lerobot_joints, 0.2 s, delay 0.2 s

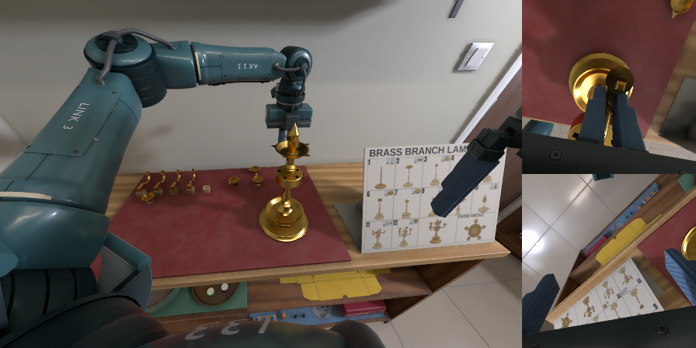R joints 139 43 -100 115 -48 97 -109, 320 -148 343, 0 0 -100, 0 100 0, 110. L joints 119 28 -113 76 -66 88 74, 540 172 241, 3 2 -100, 51 -86 0, 9. Torso joints 346. Base. Head 26 37. Camera 108 38 488, 72 35 -60, 44 -90 0
{"right_j1.pos": 139.0, "right_j2.pos": 42.6, "right_j3.pos": -100.1, "right_j4.pos": 114.6, "right_j5.pos": -47.8, "right_j6.pos": 97.0, "right_j7.pos": -108.7, "right_grip.pos": 100, "left_j1.pos": 118.7, "left_j2.pos": 28.0, "left_j3.pos": -112.8, "left_j4.pos": 76.5, "left_j5.pos": -65.9, "left_j6.pos": 87.9, "left_j7.pos": 74.0, "left_grip.pos": 8, "t1.pos": 345.8, "forward.pos": 0.0, "left.pos": 0.0, "turn_left.pos": 0.0, "pan.pos": 25.8, "tilt.pos": 37.2}

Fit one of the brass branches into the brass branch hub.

{"right_j1.pos": 139.0, "right_j2.pos": 42.6, "right_j3.pos": -100.1, "right_j4.pos": 114.6, "right_j5.pos": -47.8, "right_j6.pos": 97.0, "right_j7.pos": -108.6, "right_grip.pos": 100, "left_j1.pos": 117.9, "left_j2.pos": 28.3, "left_j3.pos": -113.0, "left_j4.pos": 77.1, "left_j5.pos": -66.4, "left_j6.pos": 87.1, "left_j7.pos": 74.3, "left_grip.pos": 0, "t1.pos": 345.9, "forward.pos": -0.1, "left.pos": -0.1, "turn_left.pos": 0.0, "pan.pos": 25.8, "tilt.pos": 37.2}
